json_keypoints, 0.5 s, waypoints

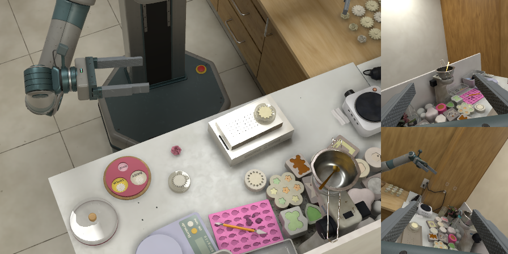R 498 -199 1218, 15 98 -10, 93 -11 36, 111. L 468 486 1172, 82 -57 -8, -57 -82 1, 121. Base. Camera 1384 -390 2545, -46 17 -87, 32 95 2
{"right": {"points": [479.5, -317.0, 1229.4, 437.1, -191.7, 1194.5, 558.9, -206.3, 1241.2]}, "left": {"points": [370.2, 554.8, 1180.8, 427.9, 428.5, 1172.0, 508.6, 544.2, 1171.2]}, "base": [0.0, 0.0, 0.000]}

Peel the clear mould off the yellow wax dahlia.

{"right": {"points": [499.1, -266.3, 1143.7, 479.0, -145.1, 1116.1, 541.2, -148.8, 1160.5]}, "left": {"points": [398.8, 474.5, 1123.7, 439.8, 353.4, 1089.2, 520.0, 431.6, 1092.3]}, "base": [-0.1, 0.1, 0.000]}
